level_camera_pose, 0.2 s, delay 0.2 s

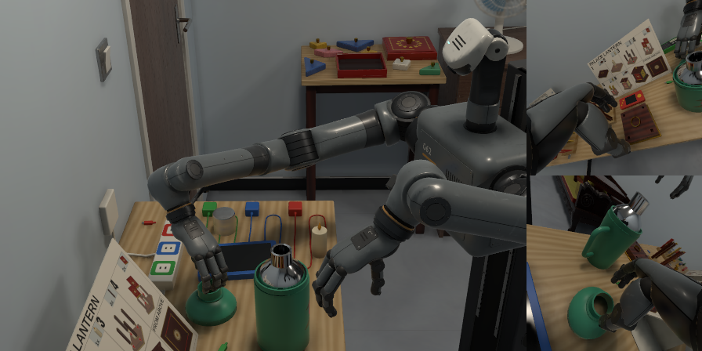R -157 934 1169, 1 100 1, 59 0 -80, 66, tips 17 6 123, 27 88 125, 6 89 125, -16 89 121. L 118 730 853, 1 100 0, 97 -1 23, 70, tips 17 -4 123, 28 -90 125, 6 -90 125, -16 -90 121. Camera 1818, -2 51 86, 100 4 0
R461733542501600501559500420066t500500500i500500500m500500500r500500500 L529683463501600500597499523070t500500500i500500500m500500500r500500500

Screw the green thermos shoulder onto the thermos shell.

R461743542501600501560500420052t500505500i499492500m500492500r500492500
